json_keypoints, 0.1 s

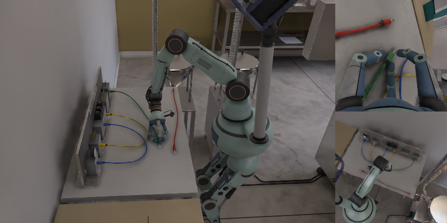R 371 84 871, -8 84 -54, 84 35 42, 29, tips 0 -22 146, 20 11 147, -19 12 146. Base. Camera 437 1266 1856, -7 -82 -57, -100 7 2
{"arm": {"points": [380.6, -16.1, 935.9, 350.8, 75.9, 860.8, 391.9, 92.8, 881.0], "thumb": [0.0, -21.9, 146.3], "index": [19.7, 11.3, 146.9], "middle": [-19.4, 11.6, 146.0]}, "base": [0.0, 0.0, 0.000]}

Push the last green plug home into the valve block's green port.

{"arm": {"points": [380.9, -15.9, 935.0, 358.4, 78.9, 863.1, 385.2, 90.0, 876.5], "thumb": [0.0, -9.9, 147.2], "index": [13.7, 7.3, 146.9], "middle": [-11.4, 6.7, 147.2]}}
